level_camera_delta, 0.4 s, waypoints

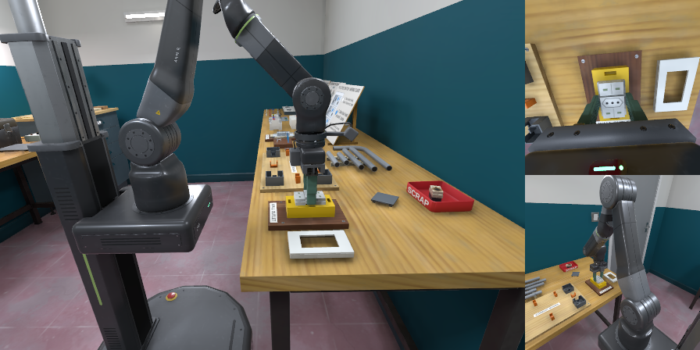R 101 269 571, 1 100 0, -2 0 -100, 47. Base. Camera 1128, -2 35 94, 100 4 0

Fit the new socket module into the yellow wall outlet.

R499515501500500499490 B500500500
